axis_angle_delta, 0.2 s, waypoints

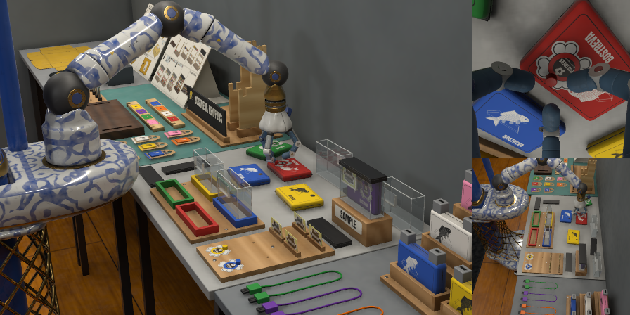R 624 -15 37, 0 1 -100, 19 -98 -1, 33, tips 0 -25 132, 21 12 132, -21 12 133. Base. Camera -216 -1772 780, 35 87 -35, 92 -39 -4

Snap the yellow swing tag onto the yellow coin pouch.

position: -1.1 -1.3 3.7; rotation: 0.00 0.00 1.00 3.5; gripper: 3.4; thumb: 0.0 0.0 0.0; index: 0.0 0.0 0.0; middle: 0.0 0.0 0.0
base: 0.0 0.0 0.0
